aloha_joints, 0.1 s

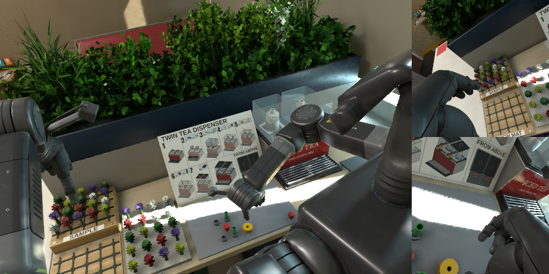R joints 85 -1 -108 98 63 -107 150, 382 17 902, 1 -3 -100, 66 -75 3, 31, tips 15 15 124, 15 79 126, 6 44 74, -10 40 66, -21 39 59. L joints 10 114 21 94 111 -80 12, 378 465 1313, 0 0 -100, -100 0 0, 96, tips 15 12 123, 21 -106 124, 4 -106 125, -13 -107 122, -28 -104 102. Torso joints 345. Base. Camera -143 393 1670, 74 -36 -56, -51 -85 -13
[0.175, 1.990, 0.360, 1.636, 1.934, -1.398, 0.207, 1.00, 0.015, 0.012, 0.123, 0.021, -0.106, 0.124, 0.004, -0.106, 0.125, -0.013, -0.107, 0.122, -0.028, -0.104, 0.102, 1.482, -0.020, -1.892, 1.713, 1.103, -1.864, 2.626, 0.32, 0.015, 0.015, 0.124, 0.015, 0.079, 0.126, 0.006, 0.044, 0.074, -0.010, 0.040, 0.066, -0.021, 0.039, 0.059, 0.345, 0.000, 0.000, 0.000]

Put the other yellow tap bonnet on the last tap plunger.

[0.174, 1.993, 0.362, 1.636, 1.936, -1.399, 0.209, 1.00, 0.015, 0.012, 0.123, 0.021, -0.106, 0.124, 0.004, -0.106, 0.125, -0.013, -0.107, 0.122, -0.028, -0.104, 0.102, 1.335, -0.044, -1.857, 1.625, 0.983, -1.900, 2.625, 0.32, 0.015, 0.015, 0.125, 0.015, 0.079, 0.126, 0.006, 0.044, 0.074, -0.010, 0.040, 0.066, -0.021, 0.039, 0.059, 0.344, 0.000, 0.000, 0.000]
